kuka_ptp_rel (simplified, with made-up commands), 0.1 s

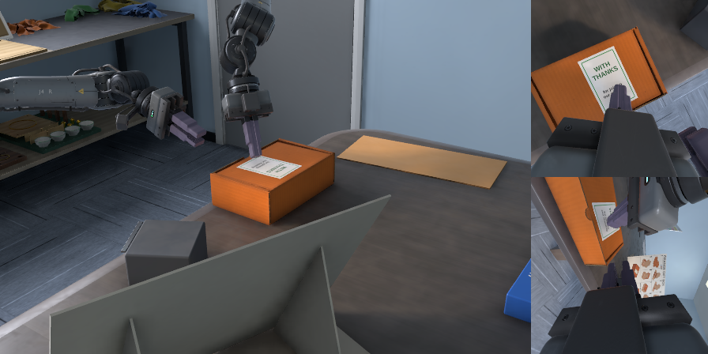R joints 7 24 -65 107 61 -34 -79, 488 -96 134, 94 0 -34, 34 0 94, 12. L joints 60 17 -81 77 -45 -35 91, 587 -28 100, 44 -30 -85, -57 -82 0, 0. Torso joints 454. Base. Camera 1396 -997 631, -57 70 -42, 78 62 -3

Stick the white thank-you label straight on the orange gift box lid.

R: PTP_REL {A1 0.02, A2 0.01, A3 0.01, A4 -0.05, A5 -0.05, A6 0.01, A7 0.06}
L: PTP_REL {A1 -0.28, A2 -0.26, A3 -0.48, A4 -0.75, A5 0.94, A6 0.28, A7 -0.57}
